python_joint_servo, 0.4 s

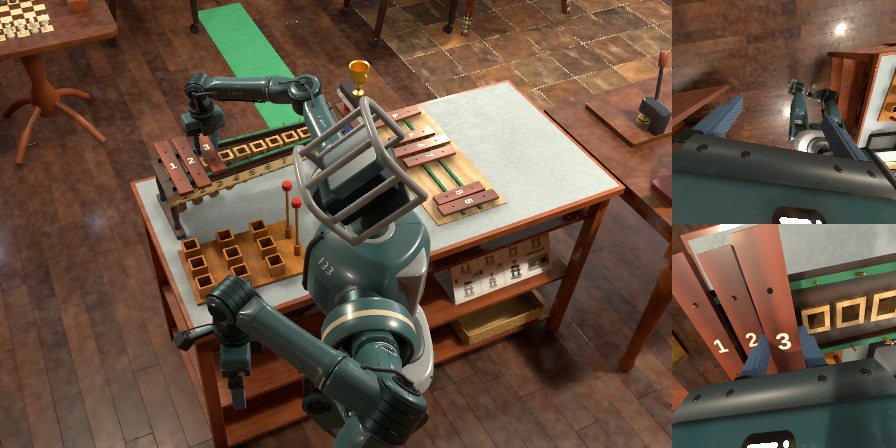R joints -52 104 41 65 -77 83 53, 412 -623 222, 0 0 -100, -93 -38 0, 39. L joints 3 126 30 117 -43 98 -140, 292 297 459, 0 0 -100, 0 -100 0, 110. Torso joints 444. Base. Camera 207 1032 1577, -7 -70 -71, -100 8 2
right.servo_j([-0.903, 1.819, 0.712, 1.142, -1.346, 1.450, 0.920])
right.gripper.move(0.039)
left.servo_j([0.058, 2.197, 0.529, 2.041, -0.742, 1.715, -2.452])
left.gripper.move(0.110)
torso.move(0.444)
base.move(0.000, 0.000, 0.000)

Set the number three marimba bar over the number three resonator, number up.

right.servo_j([-0.908, 1.803, 0.698, 1.179, -1.361, 1.417, 0.943])
right.gripper.move(0.029)
